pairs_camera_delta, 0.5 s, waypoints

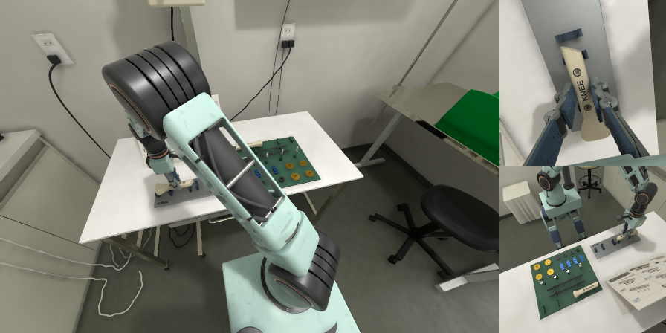R -311 72 711, 0 65 76, 25 73 -63, 23. Base. Camera 1421, 0 -64 -76

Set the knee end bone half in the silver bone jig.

position x=+0 y=+8 z=+10 rotation rx=+0.0 ry=-0.1 rz=+0.1 grip=-23
